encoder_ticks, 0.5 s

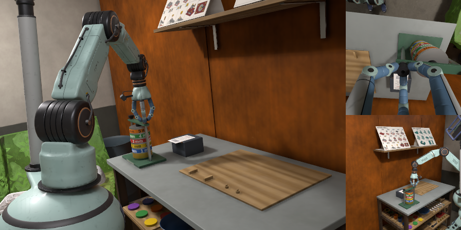R joints -46 36 79 -5 60 -16, 400 421 216, 0 0 -100, 42 91 0, 22, tips 0 -20 145, 16 9 145, -16 9 145. Torso joints 299. Base. Camera -178 -878 498, 48 86 -19, 85 -50 -12
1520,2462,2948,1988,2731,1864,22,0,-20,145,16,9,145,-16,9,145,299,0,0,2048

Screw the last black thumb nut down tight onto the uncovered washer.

1520,2462,2948,1988,2733,2571,7,0,-14,143,7,5,141,-6,3,140,299,0,0,2048
